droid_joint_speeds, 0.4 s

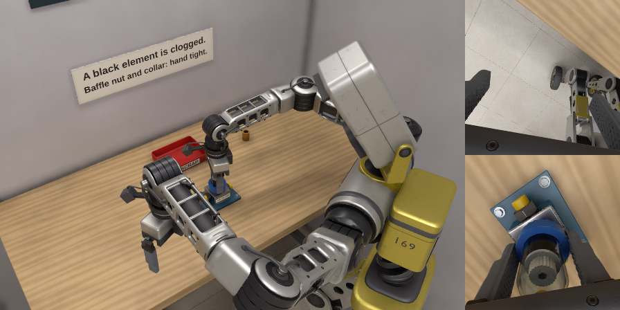R joints 96 6 -99 71 -82 84 -165, 492 13 70, 0 0 -100, 75 -66 0, 54. L joints -5 118 21 104 121 -96 22, 354 391 255, 0 0 -100, 0 -100 0, 110. Torso joints 367. Base. Camera -87 854 1047, 40 -65 -65, -85 -53 1

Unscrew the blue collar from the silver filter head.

[0.00, 0.00, 0.00, -0.02, 0.00, 0.00, -0.03, 0.42, 0.00, 0.00, 0.00, 0.00, 0.00, 0.00, 0.00, 0.00, 0.000, 0.000, 0.000, 0.000]
